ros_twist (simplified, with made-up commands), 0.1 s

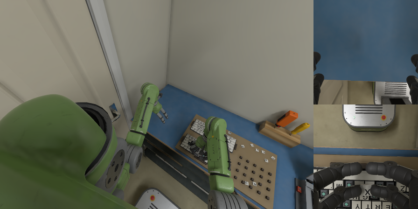R 443 -9 48, -24 -2 -97, -4 100 -1, 4, tips 18 -12 129, 18 8 129, -18 14 131, -18 -14 131. L 489 332 134, 21 0 -98, 0 -100 0, 126, tips 18 74 147, 18 -74 147, -18 -74 147, -18 74 147. Base. Camera 97 46 791, 53 38 -75, 58 -81 0

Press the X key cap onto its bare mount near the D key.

right_twist: {linear: {x: 0.015, y: 0.124, z: -0.057}, angular: {x: -0.03, y: -0.02, z: -0.10}}
right_gripper: {position: 0.000}
right_thumb: {thumb_x: 0.000, thumb_y: 0.017, thumb_z: -0.015}
right_index: {index_x: 0.000, index_y: -0.027, index_z: -0.018}
right_middle: {middle_x: 0.000, middle_y: -0.030, middle_z: -0.020}
right_ring: {ring_x: 0.000, ring_y: 0.025, ring_z: -0.020}
left_twist: {linear: {x: 0.001, y: 0.005, z: -0.002}, angular: {x: 0.00, y: 0.00, z: 0.00}}
left_gripper: {position: 0.126}
left_thumb: {thumb_x: 0.000, thumb_y: 0.000, thumb_z: 0.000}
left_index: {index_x: 0.000, index_y: 0.000, index_z: 0.000}
left_middle: {middle_x: 0.000, middle_y: 0.000, middle_z: 0.000}
left_ring: {ring_x: 0.000, ring_y: 0.000, ring_z: 0.000}
cmd_vel: {linear: {x: 0.000, y: 0.000}, angular: {z: 0.00}}
